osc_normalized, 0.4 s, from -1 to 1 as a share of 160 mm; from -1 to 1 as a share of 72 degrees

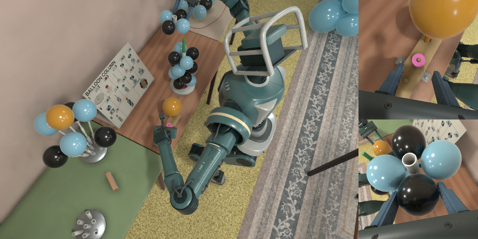R 497 -249 381, 10 59 -80, 99 -17 0, 70. L 334 222 75, 21 -56 -80, -94 -34 0, 54. Base. Camera 54 639 1144, 21 -41 -89, -89 -46 0

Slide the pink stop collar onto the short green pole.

[-0.391, 0.339, 0.229, 0.002, 0.003, 0.091, -0.24, 0.000, 0.000, 0.000, 0.000, 0.000, 0.000, 0.03, 0.000, 0.000, 0.000]
